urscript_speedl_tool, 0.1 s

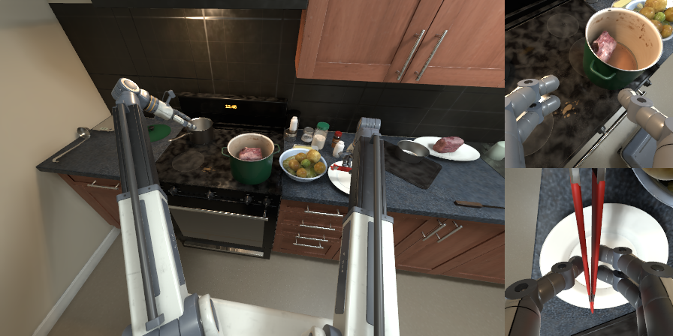R 461 604 630, 10 99 8, -21 -5 98, 7, tips 0 -12 145, 12 12 145, -12 13 146. L -274 407 715, 61 70 38, 60 -8 -80, 60, tips 0 39 145, 12 -38 147, -12 -38 147. Camera 740, 0 69 73, 100 0 0

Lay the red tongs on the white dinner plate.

speedl(in_tool([-0.065, 0.042, 0.179, -0.01, -0.54, -0.40]), a=5) # right
rq_move(255) # right
set_thumb([0.000, 0.000, 0.000]) # right
set_index([0.000, 0.000, 0.000]) # right
set_middle([0.000, 0.000, 0.000]) # right
speedl(in_tool([0.000, 0.000, 0.000, 0.00, 0.00, 0.00]), a=5) # left
rq_move(134) # left
set_thumb([0.000, 0.000, 0.000]) # left
set_index([0.000, 0.000, 0.000]) # left
set_middle([0.000, 0.000, 0.000]) # left
